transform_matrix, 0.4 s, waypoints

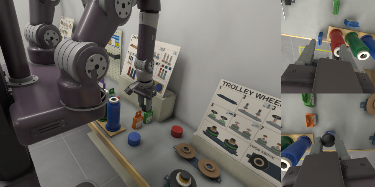R 373 -136 207, 21 3 -98, 16 -99 0, 34. L 355 281 272, -1 0 -100, 0 -100 0, 62. Base. Camera -94 -564 598, 63 63 -46, 74 -66 10
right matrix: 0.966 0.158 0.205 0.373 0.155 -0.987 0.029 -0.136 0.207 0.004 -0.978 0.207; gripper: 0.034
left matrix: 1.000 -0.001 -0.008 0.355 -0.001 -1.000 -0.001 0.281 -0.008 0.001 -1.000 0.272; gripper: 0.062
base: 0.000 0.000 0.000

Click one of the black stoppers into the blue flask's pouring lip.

right matrix: 0.882 0.435 0.181 0.318 0.426 -0.900 0.088 -0.059 0.201 0.000 -0.980 0.237; gripper: 0.024
left matrix: 1.000 -0.001 -0.006 0.355 -0.001 -1.000 0.000 0.281 -0.006 0.000 -1.000 0.272
